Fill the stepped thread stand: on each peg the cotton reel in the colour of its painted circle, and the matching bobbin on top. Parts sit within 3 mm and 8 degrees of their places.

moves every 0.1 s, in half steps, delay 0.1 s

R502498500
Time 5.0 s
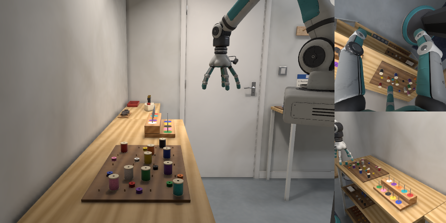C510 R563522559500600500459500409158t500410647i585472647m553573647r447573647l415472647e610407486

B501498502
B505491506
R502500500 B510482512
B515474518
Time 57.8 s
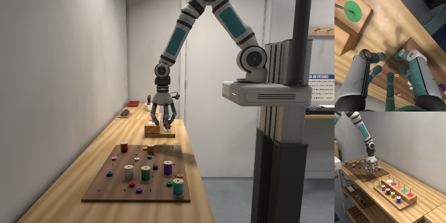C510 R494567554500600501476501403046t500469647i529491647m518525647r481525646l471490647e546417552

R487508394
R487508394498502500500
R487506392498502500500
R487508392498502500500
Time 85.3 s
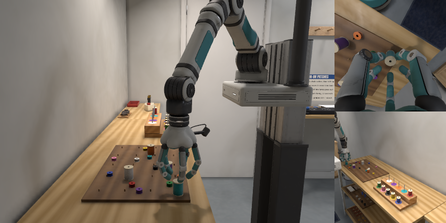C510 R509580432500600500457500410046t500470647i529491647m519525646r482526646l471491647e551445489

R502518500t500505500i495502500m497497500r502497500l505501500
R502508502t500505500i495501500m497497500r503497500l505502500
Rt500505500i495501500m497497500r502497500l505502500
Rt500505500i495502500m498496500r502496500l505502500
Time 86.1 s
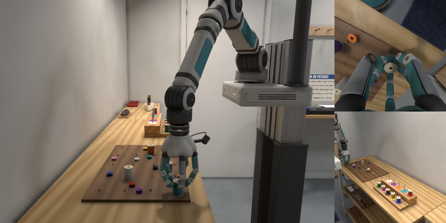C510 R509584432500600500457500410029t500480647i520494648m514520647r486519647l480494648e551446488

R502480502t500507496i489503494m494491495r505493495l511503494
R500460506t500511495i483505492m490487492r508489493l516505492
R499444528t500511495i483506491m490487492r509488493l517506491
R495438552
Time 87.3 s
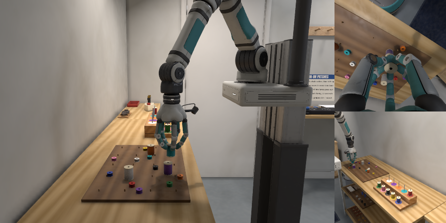C510 R503566474500600499457499410026t500482646i519495647m514519646r487518646l482494647e552422516

R489488606
R489486608
R489486606
R489486606
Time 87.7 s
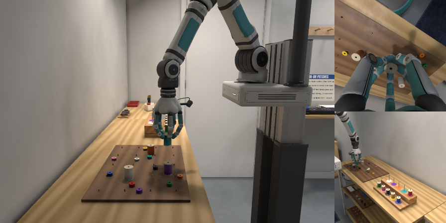C510 R500564498500600499457499410026t500482646i519495647m514519646r487518646l482494647e552417528

R491486606
R491486606
R489486606i484503492m490487492l515507492
R489486608
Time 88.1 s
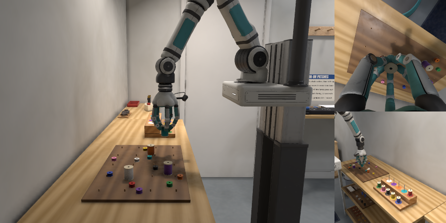C510 R497561522500600499457499410026t500482646i519495647m514519646r487518646l482494647e553414539

R489486608
R489486606
R489488606
R489488606
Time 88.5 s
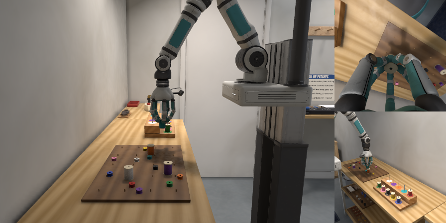C510 R494558545500600499457499410026t500482646i519494647m514519646r487518646l481495647e554413550

R489486606
R489486606
R489488606
R489488606
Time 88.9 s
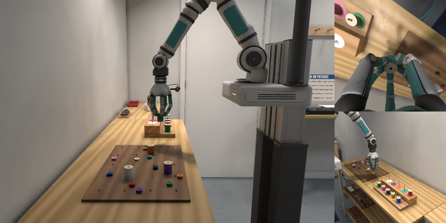C510 R491556569500600499457499410026t500482646i519494647m514519646r487518646l481495647e553414559

R489486606
R489486606
R489488606
R489486606
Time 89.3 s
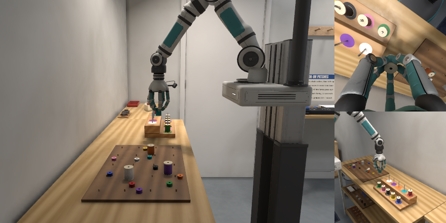C510 R488553593500600499457499410026t500482646i519494647m514519646r487518646l481495647e552416569

R489486604
R489486604
R489488604
R491488604
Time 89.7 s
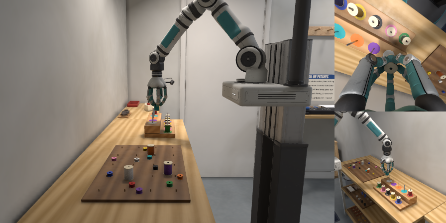C510 R485550616500600500457499410026t500482646i519494647m514519646r487518646l481495647e550421579

R491486604
R489486604
R489488604
R489490602
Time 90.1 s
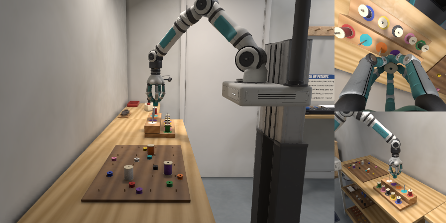C510 R481548640500600500457500410026t500482646i519494647m514519646r487518646l481495647e547429590

R490496590
R494506574r509487492l516506491
R497516546
R500522518
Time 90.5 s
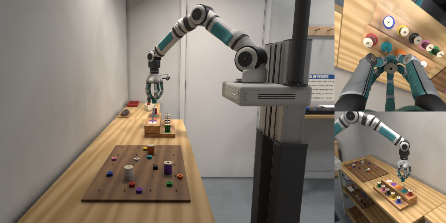C510 R479549659500600500457500410026t500482646i519494647m514519646r487518646l481494647e544438599

R500514502
hold
R502498498
hold
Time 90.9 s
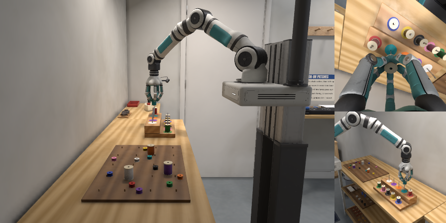C510 R479552660500600500457500410026t500482646i519494647m514519646r487518646l481494647e544439599

hold
hold
R502496496
R502496494
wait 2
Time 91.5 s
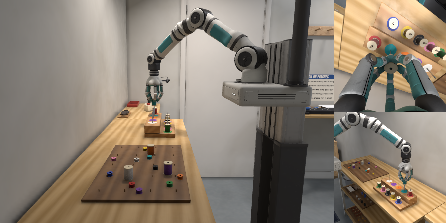C510 R479551660500600500457500410026t500482646i519494647m514519646r487518646l481494647e544439599

hold
R504506500
R504512500
R504516500
R502518500500500500500
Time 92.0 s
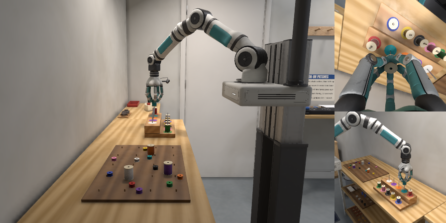C510 R479554660500600500457500410026t500482646i519494647m514519646r487518646l481494647e543440600

R502526498
R502534498
R502538498
R502538498
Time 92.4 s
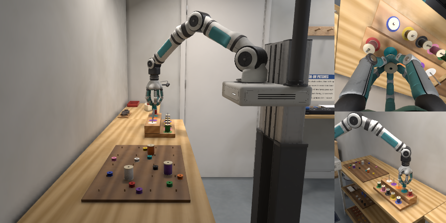C510 R479561660500600500457500410026t500482646i519494647m514519646r487518646l481494647e541444602

R504532498m489487491l515507491
R502524498
R502516498
R502510498
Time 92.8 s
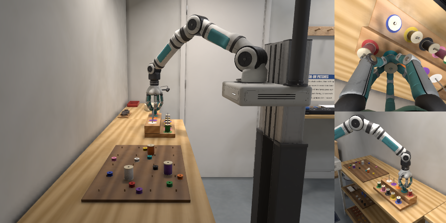C510 R479568660500600500457500410026t500482646i519494647m513519646r487518646l481494647e540447603

hold
hold
hold
Rt500507496i488502494m492490494r507491494l512506494
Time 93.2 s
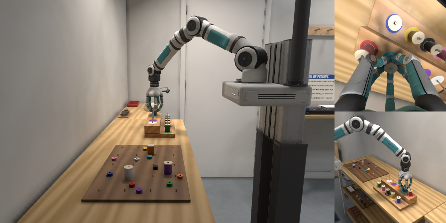C510 R479569660500600500457500410028t500481646i520494647m514520646r486519646l481494647e540448603

Rt500502499i496501498m497497498r502497498l504502498
Rt500499500i501500500m500501500r500501500l499500500
hold
Rt500499500m500501500r499500500
Ri500499500r499500500l499500500
Rt500497500i503499500m502502500r498502500l497499500
Rt500492500i507497500m504505500r496506500l492497500
Rt500490500i509497499m506507500r495508500l490497499
Rm504505500r496506500l493497499
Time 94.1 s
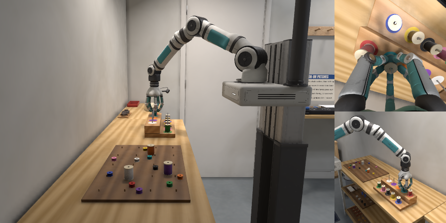C510 R479569660500600500457500410039t500475647i525492647m517523647r483522646l475492647e540448603

Ri503499500m501502500r499502500
Rm499499500
R502494498r501499500
R502478498
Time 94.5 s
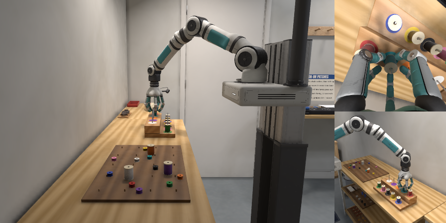C510 R479569660500600500457500410047t500469647i529491647m519526647r481526646l470490646e540447603

R502460496
R502438484
R503424468
R502432440
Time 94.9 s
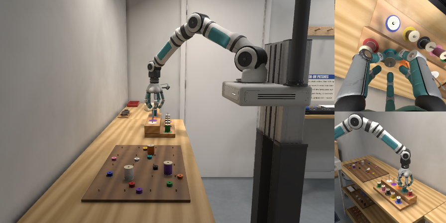C510 R479559658500600500457500410046t500469647i529491647m518525647r482525646l470490646e543439599

R502454412
R501480398
R503500394
R503512394
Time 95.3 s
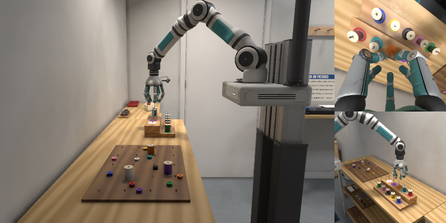C510 R479551639500600500457500410046t500469647i529491647m518525647r482525646l470490646e546428587

R503516396
R503518396
R503520396
R503520396
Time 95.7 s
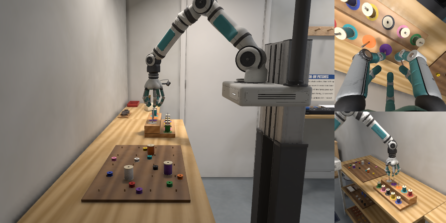C510 R480555615500600500457500410046t500469647i529491647m518525647r482525646l470490646e546423577

R503518396
R505518396
R503520396
R503520396
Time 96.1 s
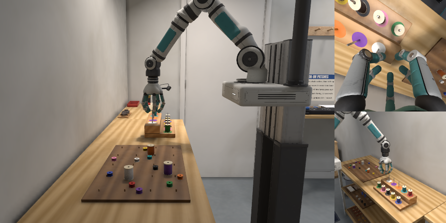C510 R481560592500600501457500410046t500469647i529491647m518525647r482525646l470490646e544421567

R503520396
R503518398
R503518398
R503520398
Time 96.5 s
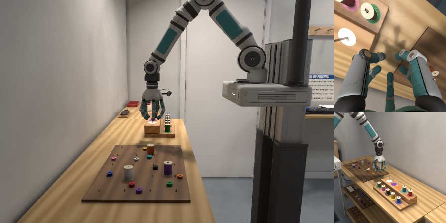C510 R481564569500600501457501410046t500469647i529491647m518525647r482525646l470490646e542421557

R503520398
R503520398
R503518398
R503518398
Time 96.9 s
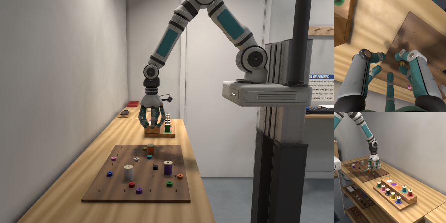C510 R482569545500600501457501410046t500469647i529491647m518525647r482525646l470490646e539423546

R503520400
R504518410
R502516426
R501516452
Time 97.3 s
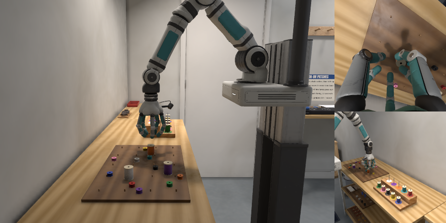C510 R482574524500600501457501410046t500469647i529491647m518525647r482525646l470490646e537426535

R503518474
R502510490
hold
R502498502
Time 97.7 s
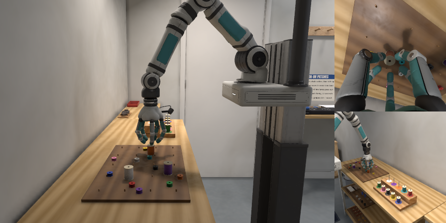C510 R482577518500600500457500410046t500469647i529491647m518525647r482525646l470490646e535428533

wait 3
R502498504
R502498506
hold
hold
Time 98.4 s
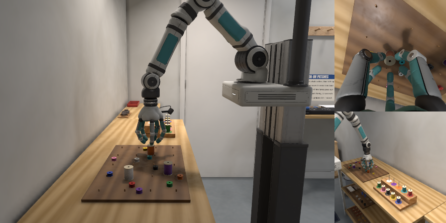C510 R483577518500600500457500410046t500469647i529491647m518525647r482525646l470490646e535428533

hold
R502518504t500503500i497501500m498498500r501498500l502501500
R502534504t500505500i495501500m497496500r502497500l504502500
R502530502t500505500i495501500r502497500
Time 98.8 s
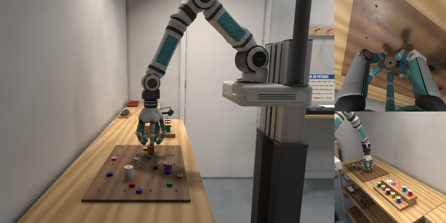C510 R483581519500600500457500410042t500472647i527492647m517524647r482524646l472491646e533431533

R502520502t500505500i495501500m497496500r503497500l504501500
Rt500505500i495502500m497496500r503497500l504501500
Rt500505500i495502500m497496500r503497500l504501500
R502498502t500505500i495502500m497496500r502496500l504501500
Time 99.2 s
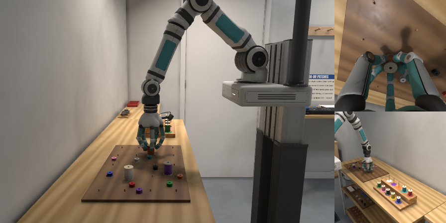C510 R483584519500600500457500410032t500478647i521493647m514520647r485521646l476492646e531433532

R502496502t500505500i494502500m497495500r502496500l504501500
R502482504t500499500i494502500m500500499r502496500l504501500
R502466514t500503499i496501498m498496498r502497499l503501499
R503460542t500507496i491503494m494492495r506493495l508503495
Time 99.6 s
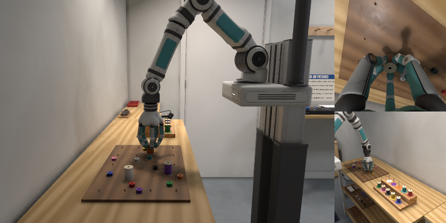C510 R483580520500600500457500410029t500479647i519494648m513518647r486519647l478493647e534430533

R502462570t500512494i486504491m491487493r509488492l514505492
R498464588i485505491m490487492r509487492l514505492
R498466596
R500466598m491489493r509488492
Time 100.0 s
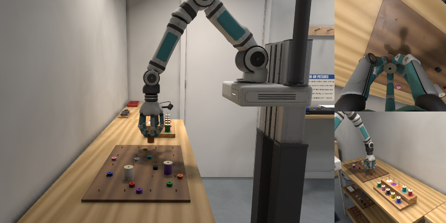C510 R482572538500600500457499410025t500481646i518495646m512516646r487518646l479493646e538424544

R500466598i486504492
R500466598
R500466598
R498466598
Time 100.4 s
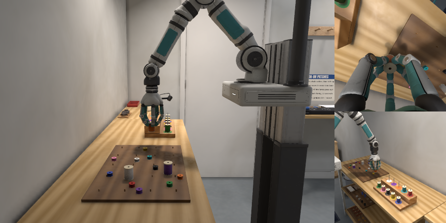C510 R481565559500600499457499410025t500481646i518495646m512517646r487518646l479493646e542421555

R500466598
R500466598
R498466598
R500466596
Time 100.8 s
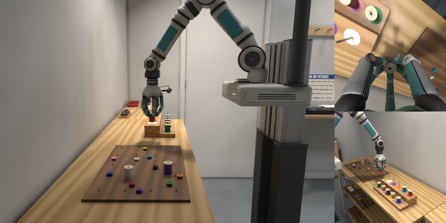C510 R481558581500600499457499410025t500481646i518495646m512517646r487518646l479493646e546419564

R500466596
R500466598
R500468598i485503492m490489493
R500468596
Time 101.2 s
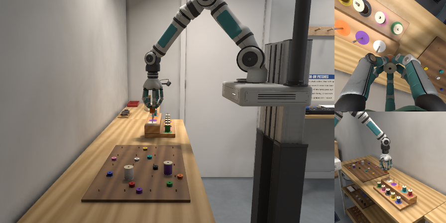C510 R480551603500600499457499410025t500481646i518495646m512517646r487518646l479493646e549419572

R500466596
R500466596
R498468596
R498478598
